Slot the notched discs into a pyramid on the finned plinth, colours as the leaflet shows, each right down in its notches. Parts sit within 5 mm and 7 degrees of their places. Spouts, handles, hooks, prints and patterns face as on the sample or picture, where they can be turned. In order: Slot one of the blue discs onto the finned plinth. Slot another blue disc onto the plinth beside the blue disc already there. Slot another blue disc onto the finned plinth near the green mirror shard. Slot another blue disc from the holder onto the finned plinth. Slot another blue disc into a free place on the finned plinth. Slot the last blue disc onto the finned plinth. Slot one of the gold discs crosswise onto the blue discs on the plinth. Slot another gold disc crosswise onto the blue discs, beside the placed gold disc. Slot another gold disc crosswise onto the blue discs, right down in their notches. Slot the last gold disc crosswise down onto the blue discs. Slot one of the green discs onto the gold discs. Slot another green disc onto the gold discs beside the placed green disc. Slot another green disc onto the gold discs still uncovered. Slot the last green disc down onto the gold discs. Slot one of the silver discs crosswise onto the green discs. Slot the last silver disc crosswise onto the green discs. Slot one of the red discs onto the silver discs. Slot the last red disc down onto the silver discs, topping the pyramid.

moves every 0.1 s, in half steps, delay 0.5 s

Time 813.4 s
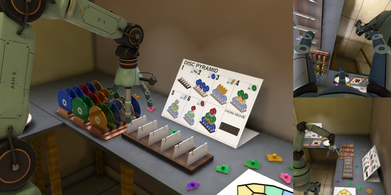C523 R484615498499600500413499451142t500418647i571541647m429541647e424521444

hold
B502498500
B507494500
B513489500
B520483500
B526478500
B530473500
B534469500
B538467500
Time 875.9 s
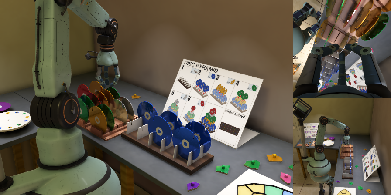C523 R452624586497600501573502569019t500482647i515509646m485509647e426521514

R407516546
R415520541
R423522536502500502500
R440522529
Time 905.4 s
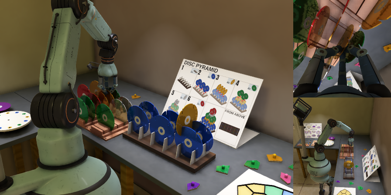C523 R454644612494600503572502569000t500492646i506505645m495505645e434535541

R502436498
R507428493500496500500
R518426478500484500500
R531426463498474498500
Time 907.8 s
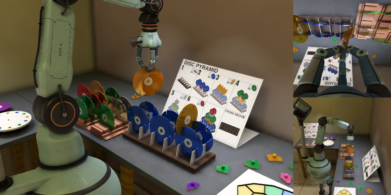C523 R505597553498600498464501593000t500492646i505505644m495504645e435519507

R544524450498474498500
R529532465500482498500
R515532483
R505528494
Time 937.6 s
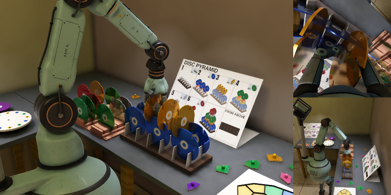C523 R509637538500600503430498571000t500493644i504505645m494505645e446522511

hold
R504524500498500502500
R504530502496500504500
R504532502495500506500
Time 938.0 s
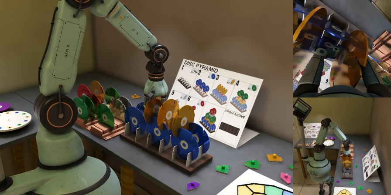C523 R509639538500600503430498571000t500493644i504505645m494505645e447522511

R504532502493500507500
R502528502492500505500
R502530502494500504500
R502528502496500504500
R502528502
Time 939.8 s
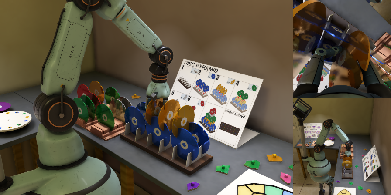C523 R510642539495600496430499571003t500491645i506507646m492507646e452524514

R500420500t500497500i506503500m496502500
R500414500t500494501i509503501m495502501
R498416502498502500500t500492502i510503501m494502501
R491432511498506500500t500496502i505501501
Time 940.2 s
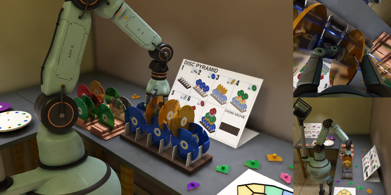C523 R510637539495600496430499571004t500489644i506507646m492507645e448523512

R482444526500510500500
R470456545500518500500i500499500
R459466564500528502500
R448480577500534502500
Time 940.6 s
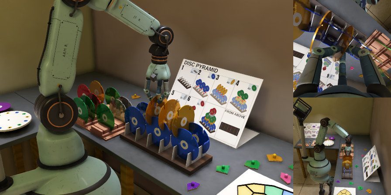C523 R510619539495600496430499571013t500486645i512509646m488508646e441520508

R445490583500536500500
R441498585500536500500t500499500
R441504585500536500500
R443510585502538500500
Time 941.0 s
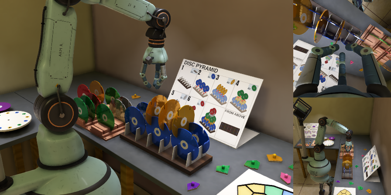C523 R505607546495600496438500578019t500483646i515509647m485509646e436519507

R443514585502538500500
R443518585502538502500
R443518585502536502500
R443520585502536500500
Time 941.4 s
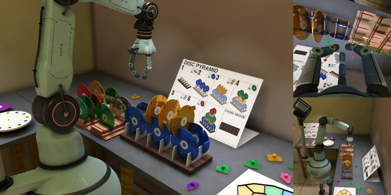C523 R492605564494600496461501592019t500483646i516509646m485509646e434520511

R443522585502538500500
R443526585500538502500
R443528583500538502500
R444528581502536500500
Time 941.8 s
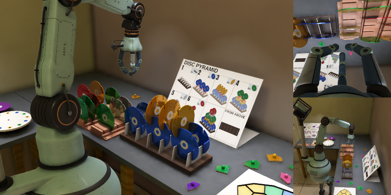C523 R480608582494600498488502599019t500482646i516509646m485509646e434522518

R445530583502536500500
R445532583502538500500
R445532583502538500500
R444534581502536500500
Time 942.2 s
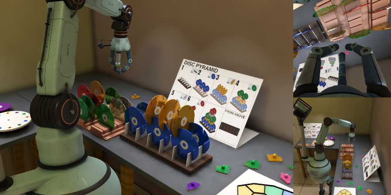C523 R467613601493600498516503599019t500482646i516509646m485509646e435527528

R448538579502536502500
R452538572502534502500
R457538566500532500500
R464536553500524500500
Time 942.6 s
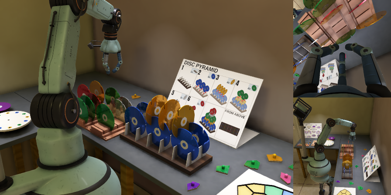C523 R454619619494600500543503590019t500482646i516509646m485509646e433534540

R473532540502516500500
R484526523
R493522511
R498516504
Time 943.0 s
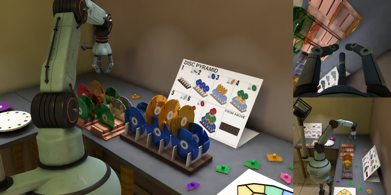C523 R442628637494600501568503574019t500482646i516509646m485509646e431545553

R500510502
hold
hold
hold
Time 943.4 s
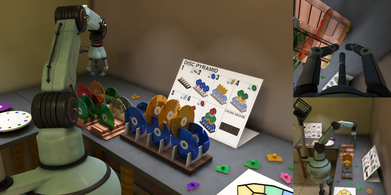C523 R438633642495600502573503569019t500482646i516509646m485509646e430551558

R500510498
R498522498502500502500t500505500i496498500m503498500
R498532498
R500536498i496498500m504498500
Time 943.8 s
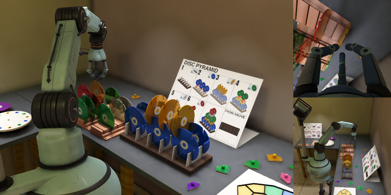C523 R438635643495600502573502569019t500482646i516509646m485509646e430551558

R500530500t500505500i496497500m504497500
R500522500t500505500i496497500m504497500
R500510500i496497500m504497500
R500504500t500499500i499500500m504497500
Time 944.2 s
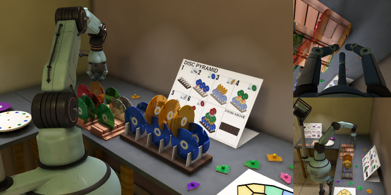C523 R438639642494600503573502569014t500485646i513508647m487508646e430551558

Rt500499500m505497500
hold
Rt500510495i489493494m509494494
Rt500519490i479488486m517489486
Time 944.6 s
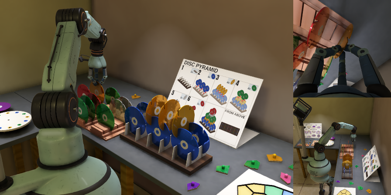C523 R438644642494600503573502569005t500490647i509505647m491506647e430553559

Rt500524485i473484478m524485478
Ri475485479
R500498500m523485480
R500492500t500521487m524485479
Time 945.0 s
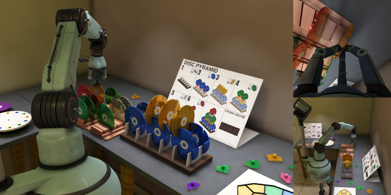C523 R438644642494600503573502569001t500490646i507504646m495504647e430553559

R500482500
R500466500
R500450500
R502438496
R505426492500496500500
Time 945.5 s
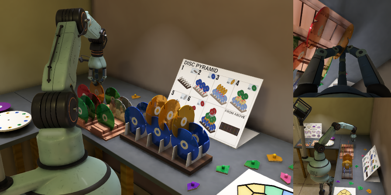C523 R438644642494600503573502569000t500491646i506504645m495504646e430552559

R516426477500484500500
R527428462500474498500
R536434447498468498500
R541442438498464498500
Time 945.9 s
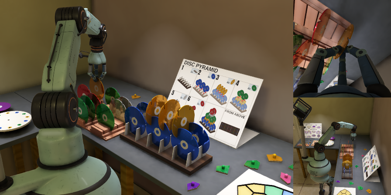C523 R437635642494600503573502569000t500491646i506504645m495504646e430549557

R545452432498462498500
R546458430498462498500
R548462428498462498500
R550468426498464498500
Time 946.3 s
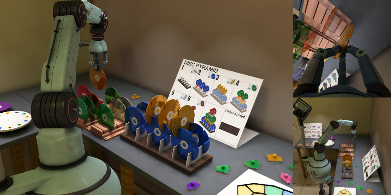C523 R442620636494600503562501578000t500491646i506504645m495504646e431541548

R550470424498464498500
R550474424498462498500
R552476423498462498500
R552478423498462498500
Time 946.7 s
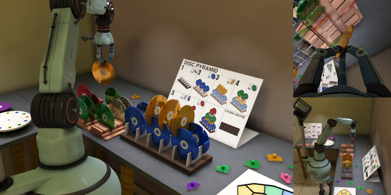C523 R452609621495600501538501593000t500491646i506504645m495504646e433532536

R552482423498462498500
R552484423498462496500
R552486421498462496500
R554488421498462498500
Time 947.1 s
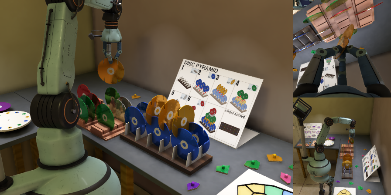C523 R463603604495600500510501599000t500491646i506504645m495504646e433525524

R554492421498464498500
R554494421498464498500
R554498419498462498500
R552504421498462496500
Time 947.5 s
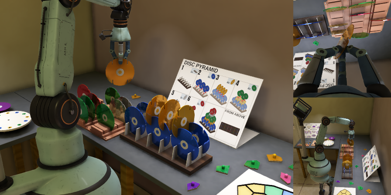C523 R474599588497600499481501598000t500491646i506504645m495504646e431521514

R550510426498464496500
R546516430498466498500
R538526445500474498500
R525532462500482498500
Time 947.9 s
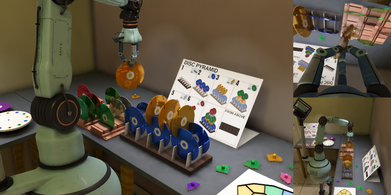C523 R486597570498600498455501589000t500491646i506504645m495504646e429519507

R512530481
R505526494
R502518500
R500510502
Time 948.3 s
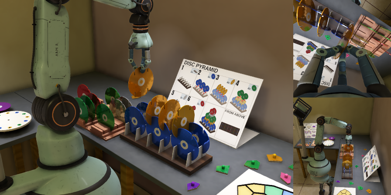C523 R497600554500600498433501575000t500491646i506504645m495504646e429518504

R498504500
R498502500
hold
hold
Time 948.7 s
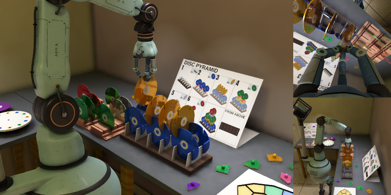C523 R499606550501600498429502571000t500491646i506504645m495504646e430518505

hold
R498508502
R496518502500504500500
R498526502
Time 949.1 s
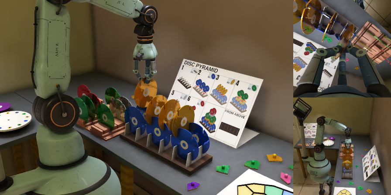C523 R499607551501600498430502571000t500491646i506504645m495504646e430518505

R498530502
R500528500
R500522500t500516491i481488486m519488486
R500518498t500505497i493496496m507496496
R498518498t500499500i501501500m499501500
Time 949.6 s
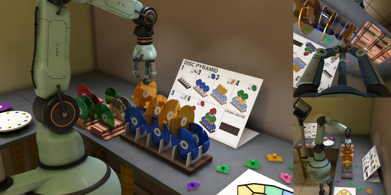C523 R499610551501600498431502572000t500491646i506504645m495504646e431519506

R498520500t500498500i502501500m499501500
R500516500
R500526500
R500542500
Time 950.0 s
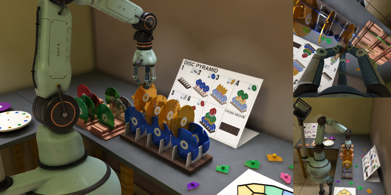C523 R499614551502600498431502572000t500491646i506504645m495504645e432519506

R500556500
R500560500502500500500t500499500i498498501m503497500
R500550500
R500538500
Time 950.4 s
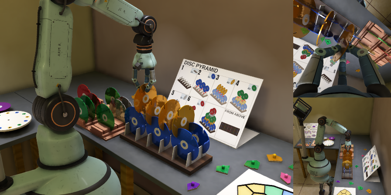C523 R499619551501600498431502572004t500488646i508506646m493505646e433519508

R500522500i496497500
R500510500t500508496i490494493m510494493
Rt500516491i480489485m520489485
Rt500522487i474486477m527485477
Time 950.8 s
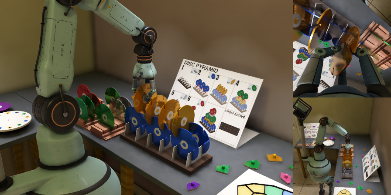C523 R499630551501600499431502572004t500487646i508505646m494504646e438520511

Ri475487479
hold
R498500500
hold
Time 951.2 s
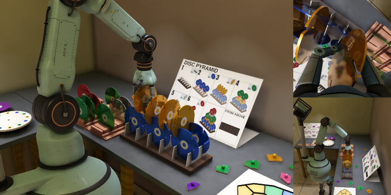C523 R499634551501600499431502572000t500488645i506502646m495502646e439521512

hold
R498502500504500500500
R498504502506500498500
R498512502506500498500m525486479
R498520502
R500526502
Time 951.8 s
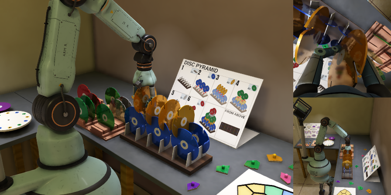C523 R499634551501600499431502572000t500489645i506502645m495502646e439521512

R498534500
R496536498
R494534500
R494532498t500519489
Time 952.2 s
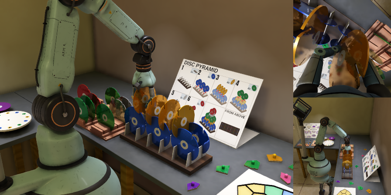C523 R499635551503600502431500572000t500489645i505502645m496502645e438521512

R494534498
hold
hold
R494532497504500502500
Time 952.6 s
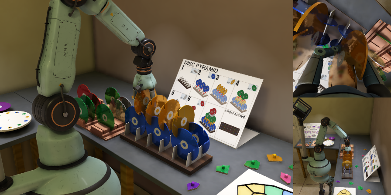C523 R499637551503600503431500572000t500489645i505502645m495502645e440521513

R492532495508500501500
R491532493510500501500
R491532493510500501500
R491534493508500501500
R494534495506500502500
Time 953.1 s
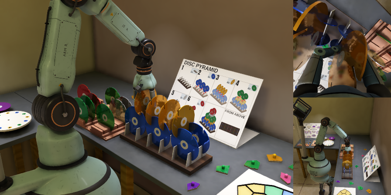C523 R499637551504600504431500572000t500490645i505502645m496502645e440521512

hold
R492526497
hold
hold
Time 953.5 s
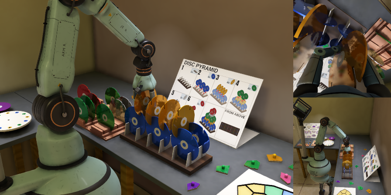C523 R499637551503600508431496572000t500490645i505502645m496502646e439521511

R494530497
R494536498
R494538498498500504500
R494538498
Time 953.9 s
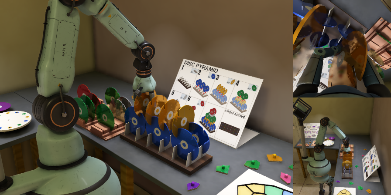C523 R499638551504599510431495572000t500490645i505502645m495502646e439521511

R494540498498500504500
R494540498
R494540498498500502500
hold
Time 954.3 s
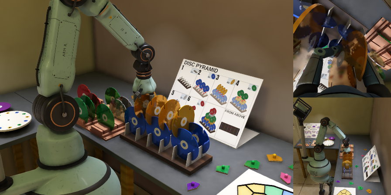C523 R499640551503599510431495572000t500490645i504502645m495502646e440521512

hold
R494528498i477487481m525486479
R496516498t500514493i484491487m519490486
R496508496t500504498i497498496m505498495
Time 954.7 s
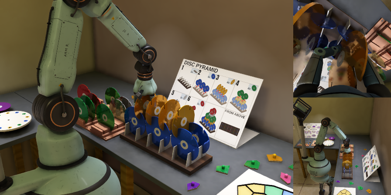C523 R499641551501600508431494572000t500490645i504502645m495502646e442522513

R498500496t500497501i506504501m494504500
R500492498t500496502i508504502m493505501
R500482500498500498500i509504502m492504501
R500462500494500498500i509503502m492503502
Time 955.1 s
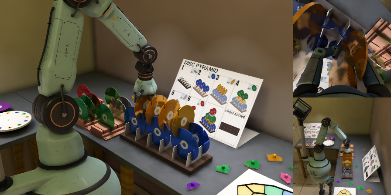C523 R499641551500600508431494572000t500490645i505502645m495502646e442522513

R500444500492500501500t500501500
R500426500490500501500t500501500i501500501m499500501
R502416500490500501500t500503500i496498500m504498500
R502422500t500506497i492495496m508496496
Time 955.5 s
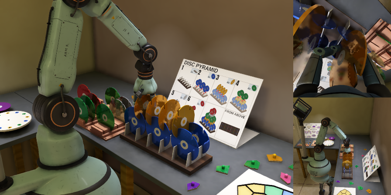C523 R499638551501600507431496572010t500486647i511507646m489507646e441521512

R500436498t500505500i495497499m505497499
R500456498t500504500i499500500m504497500
R500474500t500499501i501500501m499500501
Rt500508496i489494494m510494494
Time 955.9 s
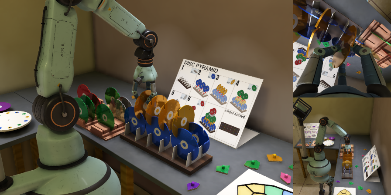C523 R499622550500600501431500573011t500488647i513507647m488507647e435519508

R502502502t500504500i496498500m504498500
R502512500m502498501
R500518500i498498501m502498501
R500522500t500504498i496497498m504497498
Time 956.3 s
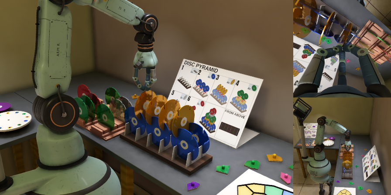C523 R499613550500600501431500572003t500492646i510506646m492505647e432519506

R500524500t500507496i492495495m508495495
R500526498
R500528498t500506497m508495495
R500528498498500502500
